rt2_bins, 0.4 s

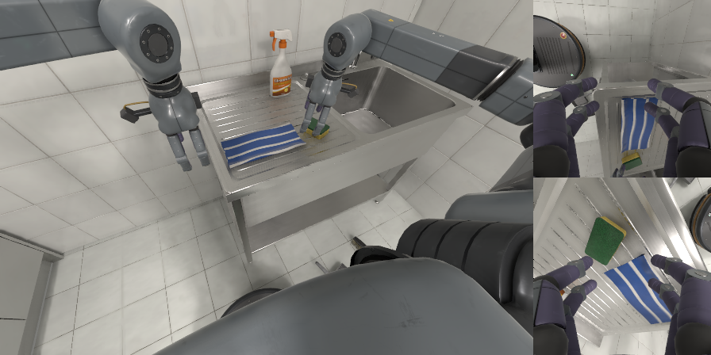R 590 -418 994, 26 -2 -96, -77 60 -22, 92, tips 22 -56 176, 22 56 176, -22 55 176, -22 -55 176. L 543 -7 1048, 17 0 -99, 99 -2 17, 80, tips 22 50 176, 22 -49 176, -22 -49 176, -22 49 176. Camera 119 -32 1400, 57 -25 -78, -41 -91 0

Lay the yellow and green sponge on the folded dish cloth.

0 139 110 124 135 151 78 100 128 128 128 128 128 128 128 128 128 128 128 128 128 128 128 127 127 127 119 128 128 128 128 128 128 128 128 128 128 128 128
